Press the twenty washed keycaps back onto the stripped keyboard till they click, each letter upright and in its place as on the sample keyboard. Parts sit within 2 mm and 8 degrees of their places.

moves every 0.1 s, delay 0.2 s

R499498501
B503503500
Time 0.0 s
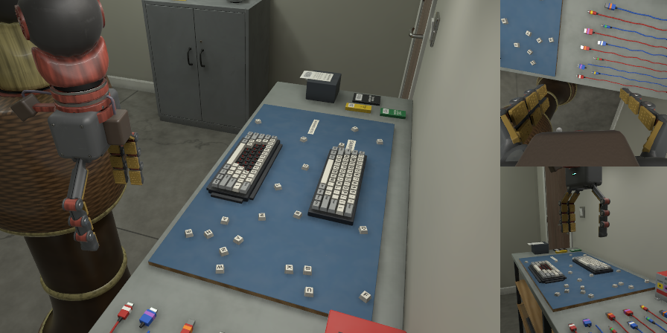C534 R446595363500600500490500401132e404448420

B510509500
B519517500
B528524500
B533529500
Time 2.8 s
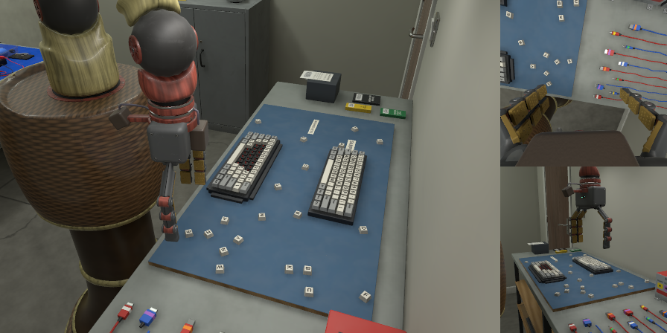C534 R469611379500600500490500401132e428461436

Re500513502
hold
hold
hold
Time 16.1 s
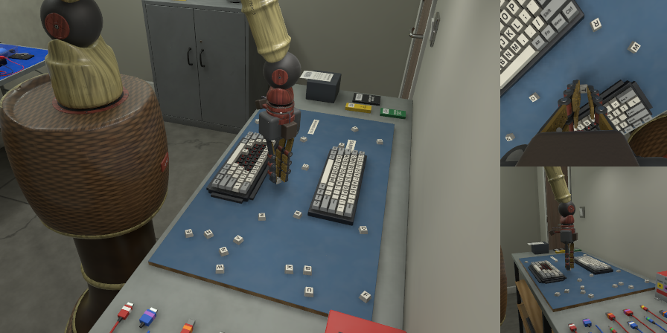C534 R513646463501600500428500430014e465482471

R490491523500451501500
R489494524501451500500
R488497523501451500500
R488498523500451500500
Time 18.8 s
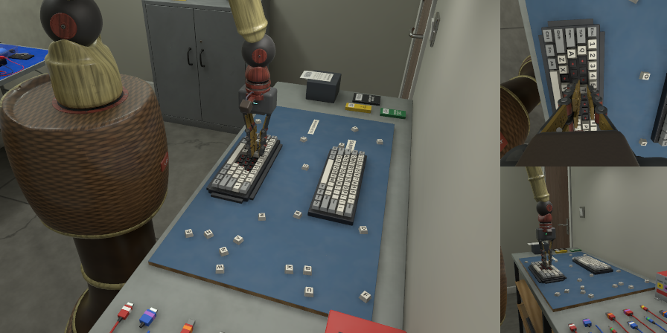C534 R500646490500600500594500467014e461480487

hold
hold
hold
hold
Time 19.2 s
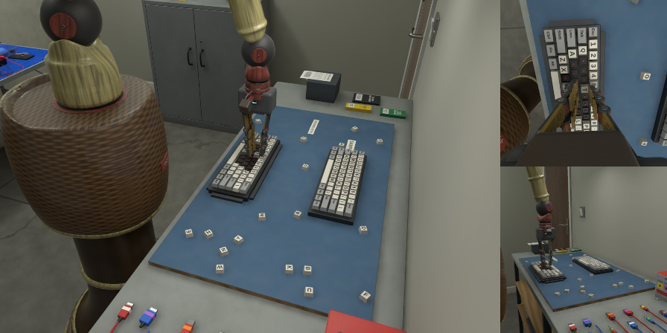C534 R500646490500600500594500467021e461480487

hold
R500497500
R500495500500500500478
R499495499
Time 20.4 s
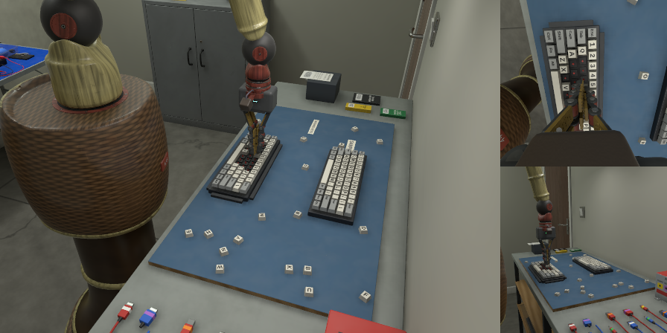C534 R500645490500600500594500467000e460479487

R499506499
R499510499
R499511500
R499511500
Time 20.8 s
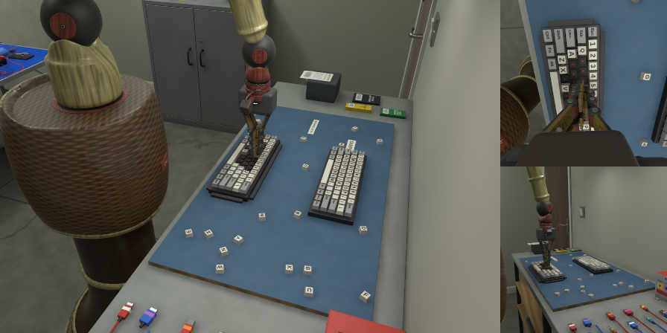C534 R500647490500600500594500467000e461480487

hold
R499511499500500500500
hold
hold
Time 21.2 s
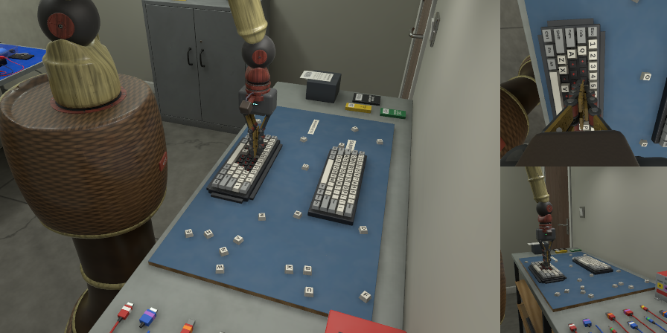C534 R500647490500600500594500467000e462481487

R499500500
R501490499500500500522
R511486497500501500500
R522487494500503499500
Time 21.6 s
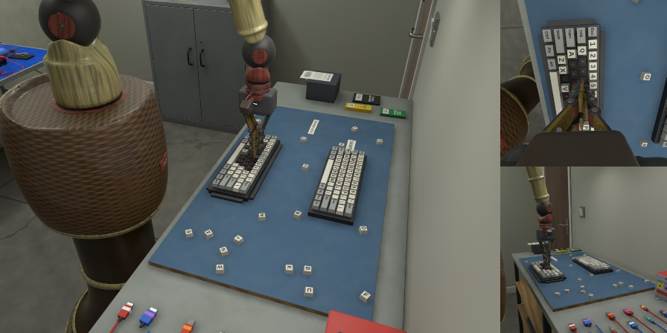C534 R501646490500600500594500467000e461480487

R538492490500505499500
R550496487500506500500
R557501486500506500500
R554506486500506500500
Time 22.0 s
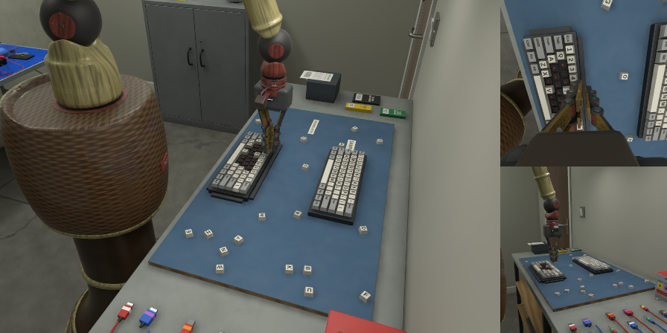C534 R516643487500600500592500461013e465482485

R538511490500505499500
R520512495500503499500
R505508498
hold
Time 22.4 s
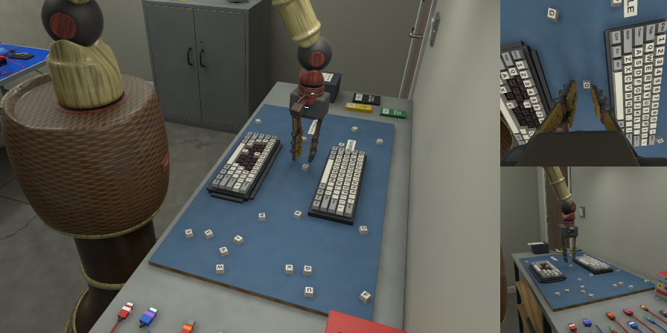C534 R534648483499600500589501455028e475491482

hold
hold
hold
R500505499
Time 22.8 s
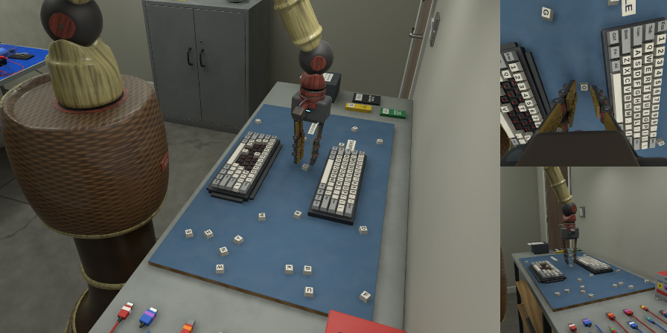C534 R534648483500600500589500455028e475491482

R499509499
R498509499
R499505499500500499482
hold
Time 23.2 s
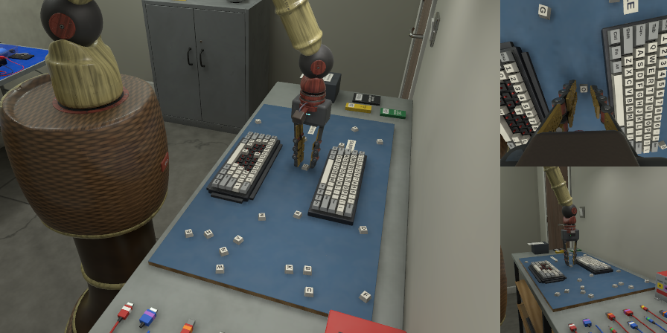C534 R534652483500600500589500455028e477493482

hold
hold
hold
hold
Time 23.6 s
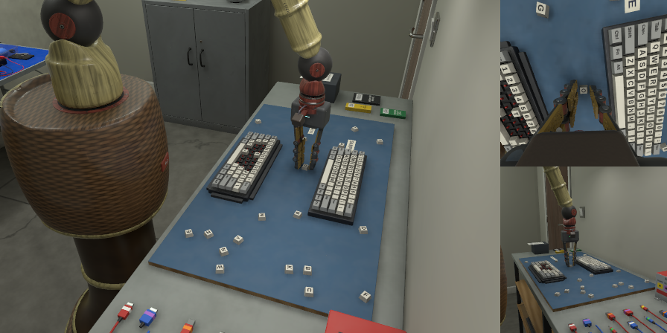C534 R534652483500600500589500455017e477494482

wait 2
R498497499500500500495
R494487498500499500500
R488476497500498500500
R473472493500497500500
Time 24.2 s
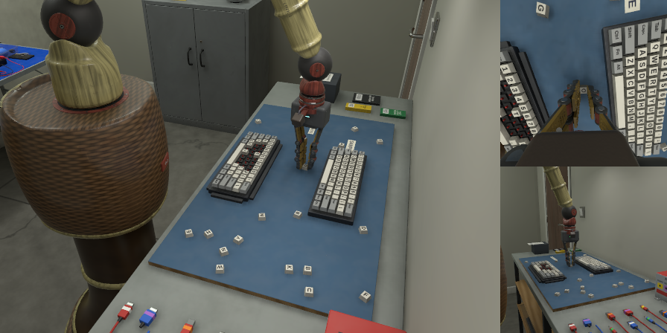C534 R534652483500600500589500455014e476492482

R456477488500496501500
R447486486500495500500
R445493485500495501500
R445499485500496501500
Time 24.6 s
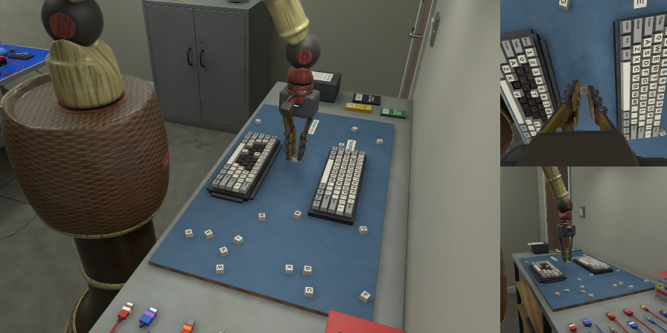C534 R521642479501600500591499459014e464481480

R448502486500496501500
R460505489500496501500
R474506493
R488504497
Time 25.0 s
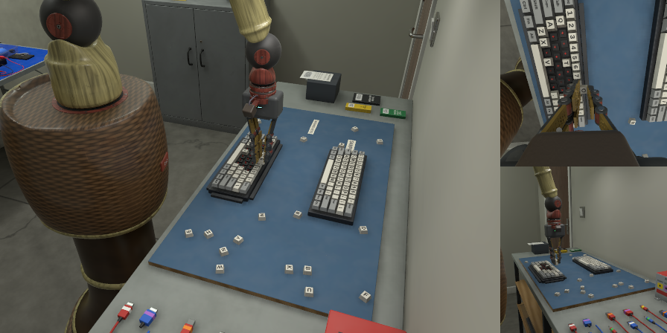C534 R499642474501600500594499465014e456476476

hold
hold
R499498499
hold
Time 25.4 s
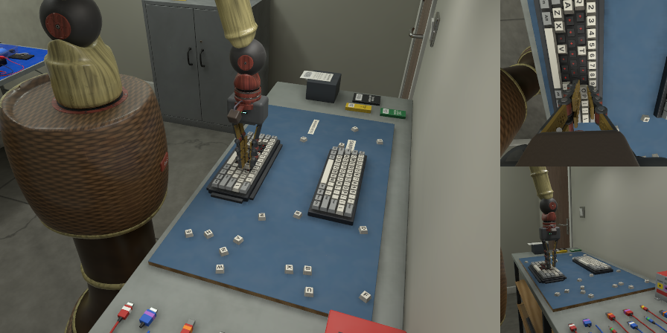C534 R494644472500600500594500467014e456477476

hold
hold
R499498499
hold
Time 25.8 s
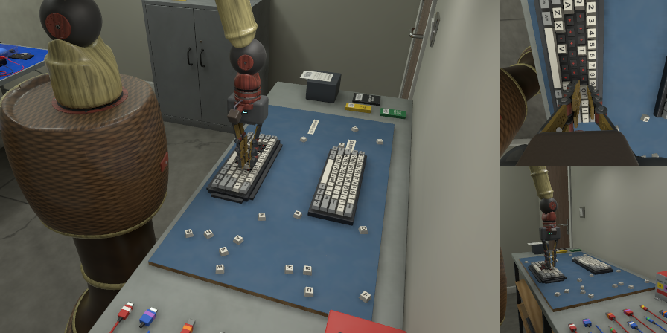C534 R494644472500600500594500466014e456477476

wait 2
R499501499
R499504500
R499505500
R499504499500499499510
R499502499500499499508
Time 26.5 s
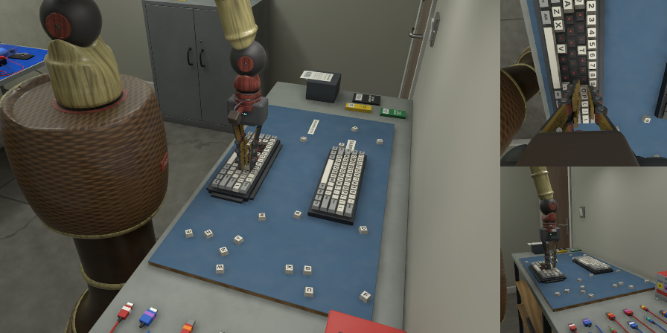C534 R494646472500600500594500466014e457478476

R498500499500500500500
hold
hold
hold
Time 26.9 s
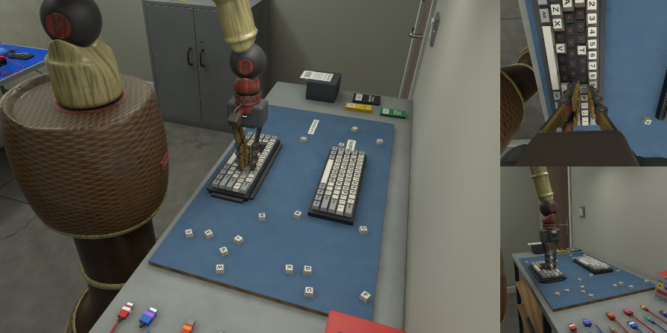C534 R494646472500600500594500467022e457478476

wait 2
R499497499
R499495499500500500478
R499495499
hold
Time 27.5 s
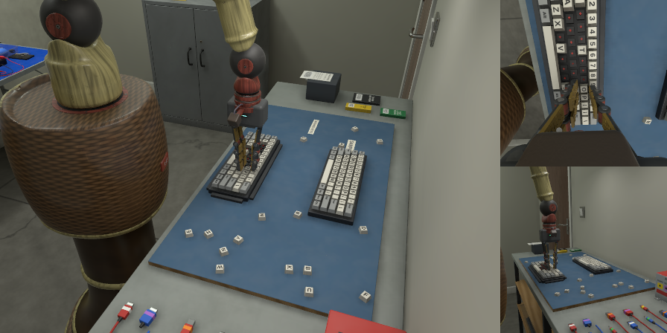C534 R494646472500600500594500467022e457478476

hold
hold
hold
hold
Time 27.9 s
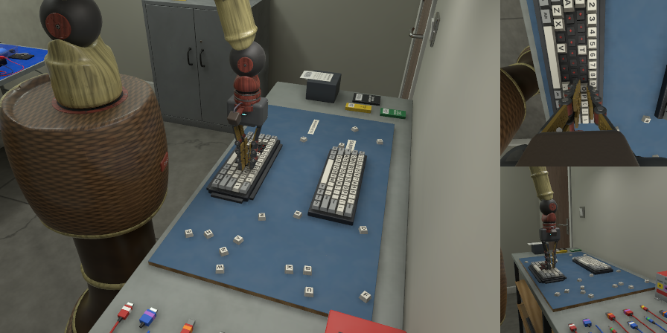C534 R494645472500600500594500467003e457478476

hold
hold
R499502500
R499506500
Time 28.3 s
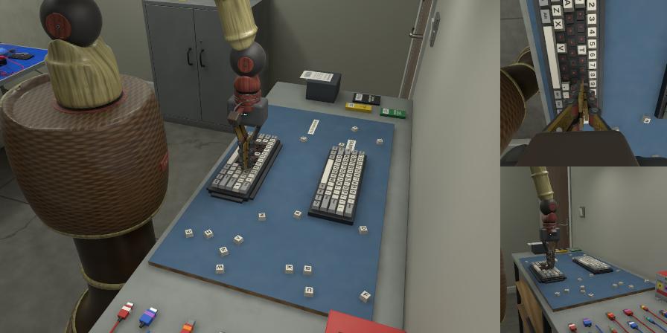C534 R494645472500600500594500467000e457478476

R499510499
R499511499
R499512499
hold
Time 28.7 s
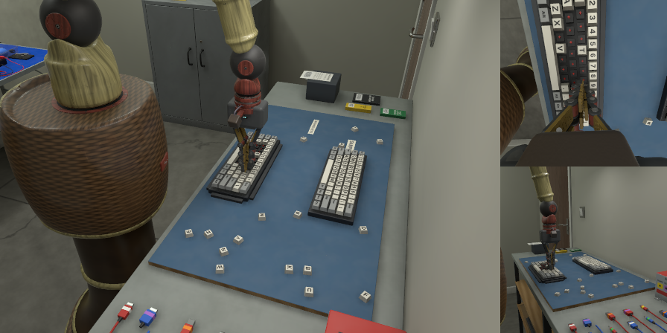C534 R494647472500600500594500467000e459479476

hold
R498500499
R498491497501499499522
R500486488501497499500
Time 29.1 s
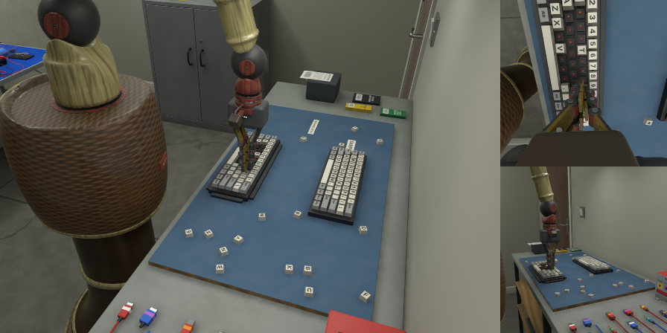C534 R494647472500600500594500467000e459479476

R502486477500495499500
R505492463500491500500
R508496452500489500500
R510498447500488500500
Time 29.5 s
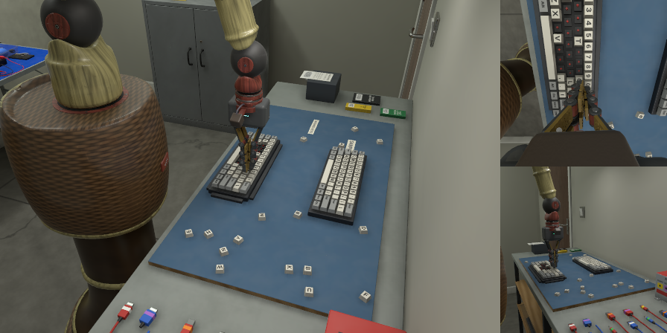C534 R496643461500600501597500477009e455477470

R510499447499487500500
R510503448499487500500
R509507452499488500500
R506511465499491500500
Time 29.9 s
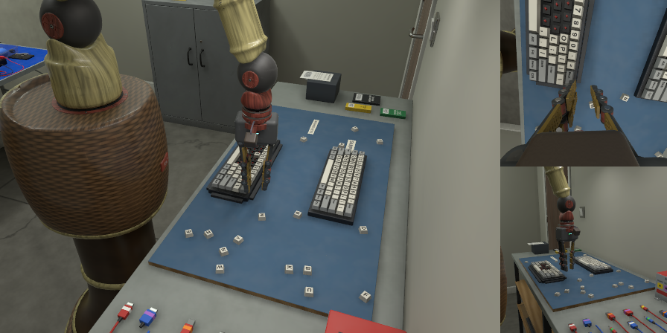C534 R501644441500600501600500493028e457480457

R503512480499494500500
R501508493
hold
hold
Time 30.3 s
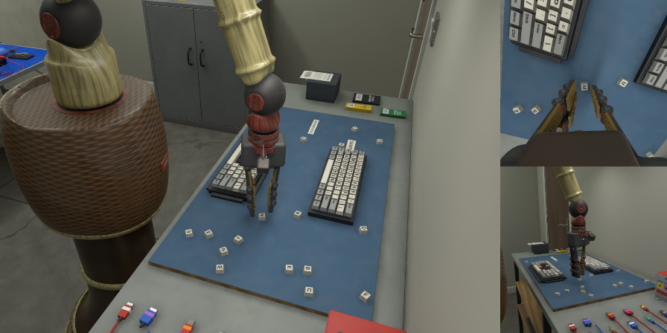C534 R503649430500600501600500502028e460485450

R498498501
hold
hold
R500499501
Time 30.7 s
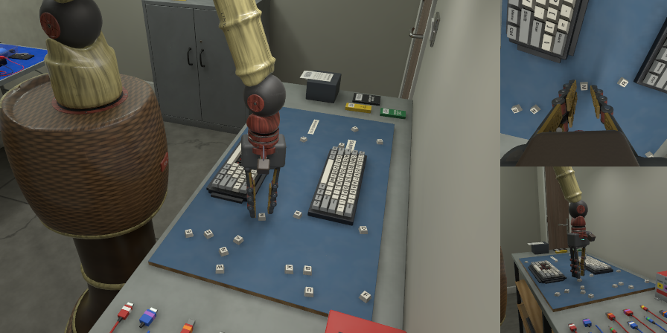C534 R503648431500600500600500502028e460485451

R500499502
hold
hold
hold
R499504500
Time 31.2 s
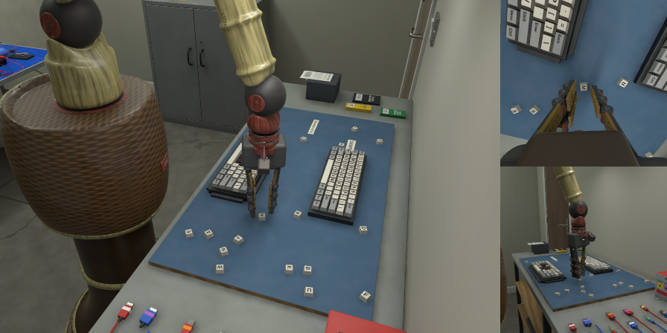C534 R503649431500600500600500502028e460485451

R499509500
R499509501
R500505501500500499482
hold
hold
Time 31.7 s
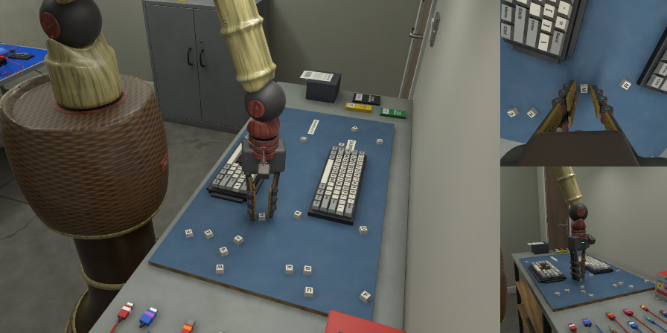C534 R503652431500600500600500502028e462488450

hold
hold
hold
hold
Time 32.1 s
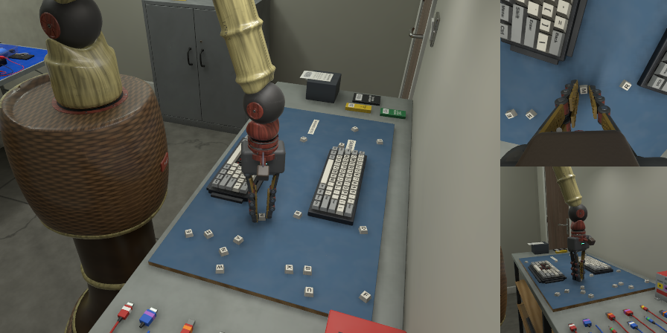C534 R503652431501600500600499502014e462488450

hold
R499496501500500500495
R498486503500502500500
R496476508499504500500
R491472524500507500500
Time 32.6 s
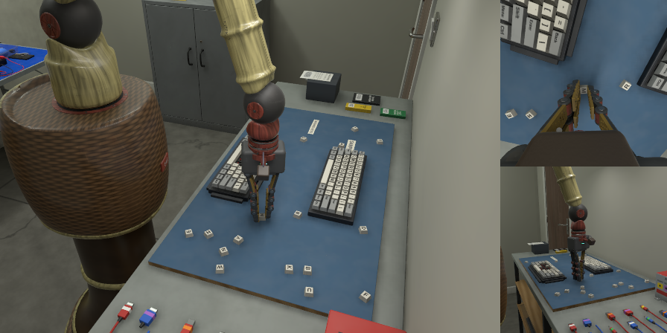C534 R503652431500600500600500502014e461486450

R486476541500509500500
R484486551500510500500
R483495554501510501500
R483499555501510501500
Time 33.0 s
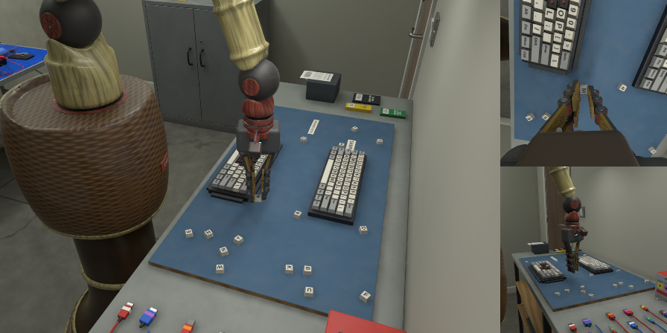C534 R499642443501600499600499491014e454477461

R484500554501510500500
R483501554501510500500
R483502551501509500500
R487504539501507500500
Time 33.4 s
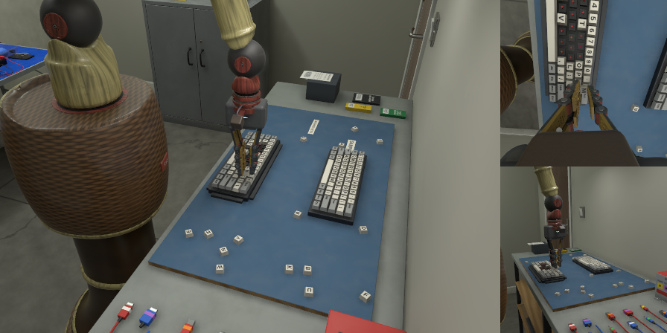C534 R492642466500600499597499476014e452475475

R490506525502505500500
R496504511502503500500
R499501502
hold
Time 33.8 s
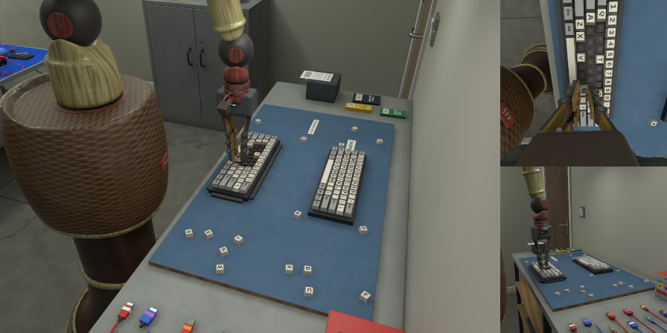C534 R487644481500600499595499468014e453475481

hold
R499501500
R499504500
R499505500
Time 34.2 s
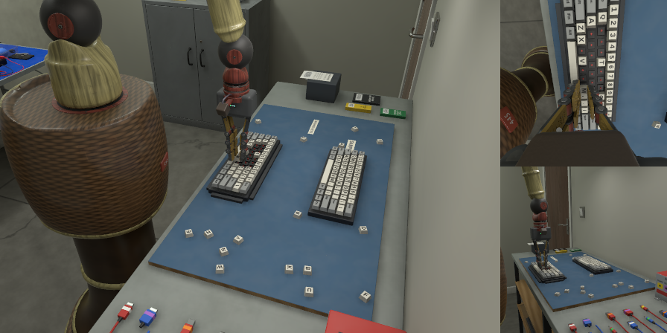C534 R487644481500600500594500467014e453476481

R499503499500500500510
R499501499500500500508
R499500499
hold
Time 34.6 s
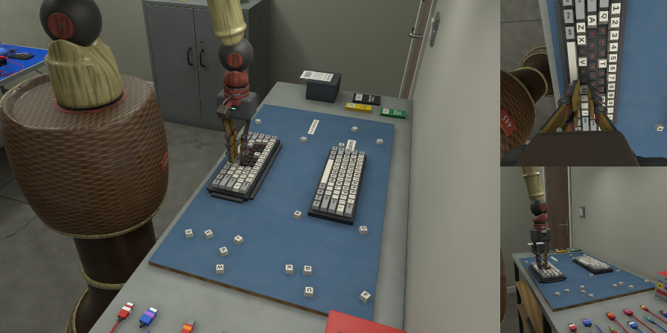C534 R487646481500600500594500467014e455477481

hold
hold
hold
hold
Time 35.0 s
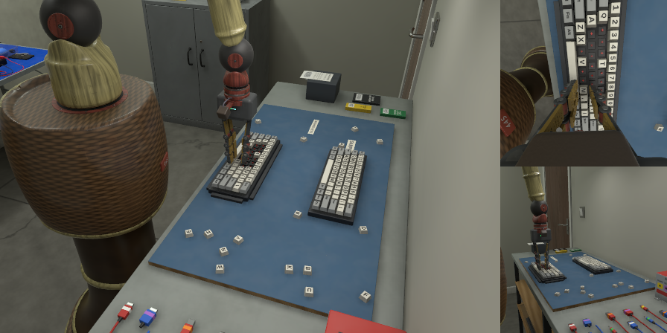C534 R487646481500600500594500467022e455477481

R499497499
R499495499500500500478
R499495499
hold
hold
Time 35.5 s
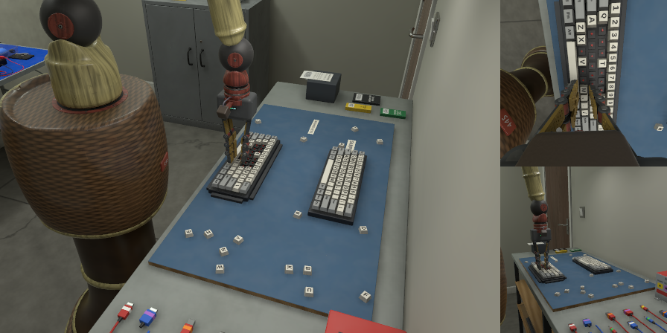C534 R487645481500600500594500467016e454476481

hold
hold
R499499499
R499502499
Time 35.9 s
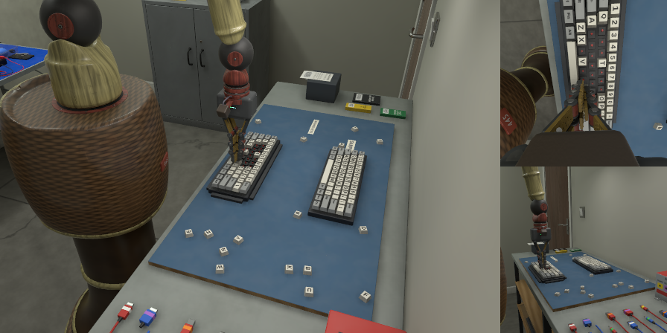C534 R487645481500600500594500467000e454476481

R499506499
R499510499
R499512499
R499512499
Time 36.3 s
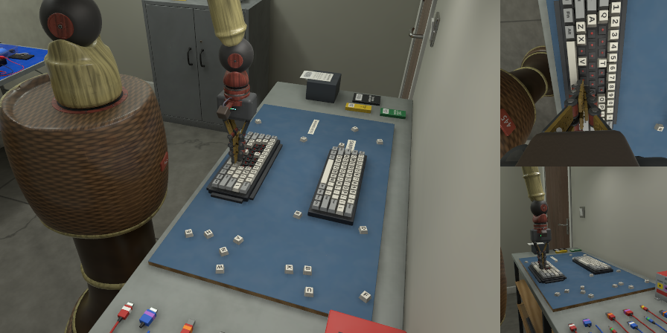C534 R487647481500600500594500467000e456478481

hold
hold
R498501500
R500491502501500499522
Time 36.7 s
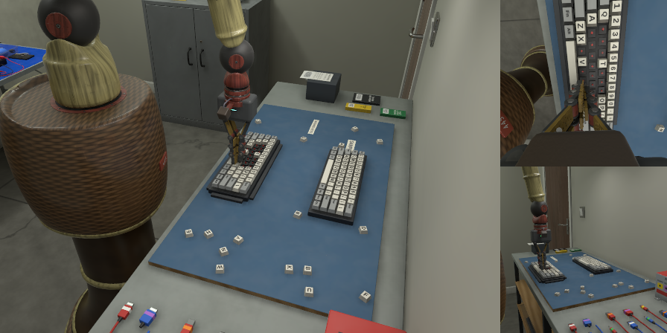C534 R487647481499600499594500467000e456478481

R509486509500503499500
R519487517500506499500
R533492527500508499500
R543495534501510500500
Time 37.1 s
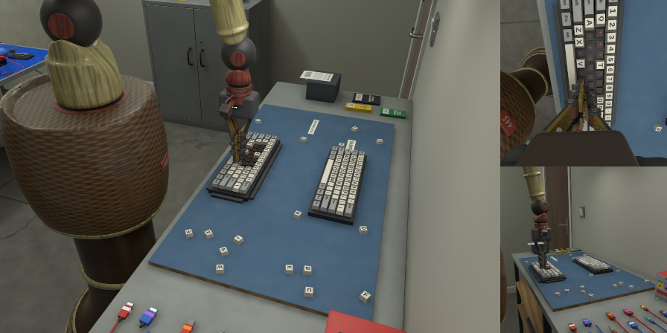C534 R490644484500600500593500464000e454476484

R549497538501512500500
R548498538501512500500
R547499537500512500500
R547499537501512499500
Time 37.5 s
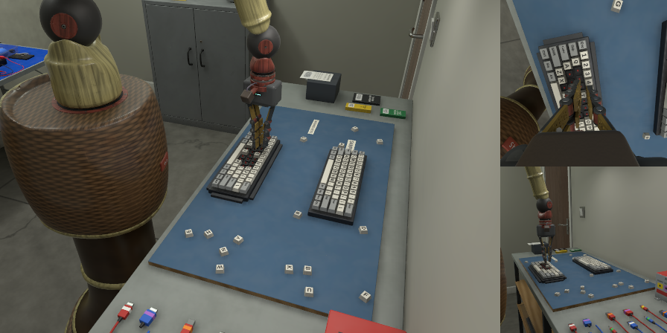C534 R509643499500600500587500450019e462481493

R548502537501512499500
R545506535501511499500
R533511526501509499500
R519512515501506499500
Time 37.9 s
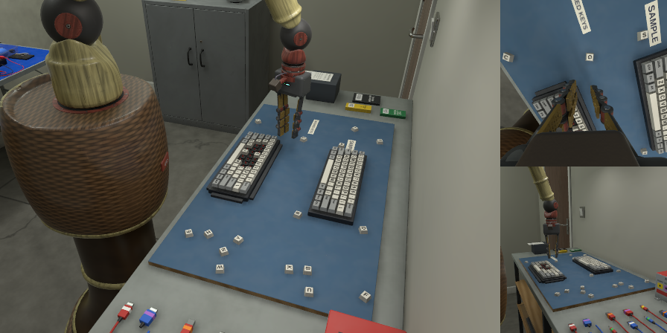C534 R529644515499600499577500436028e472490502

R506507505
hold
hold
R499498499
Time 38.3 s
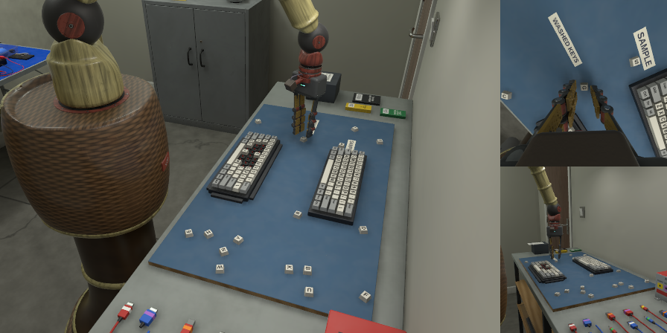C534 R537649521500600500572500431028e475494504

hold
hold
R500499498
hold
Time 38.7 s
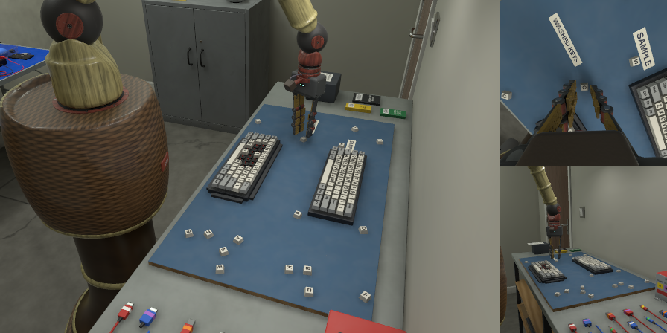C534 R537649521500600500572500431028e476494504

hold
hold
R499503499500501500500
R499508499500502500500
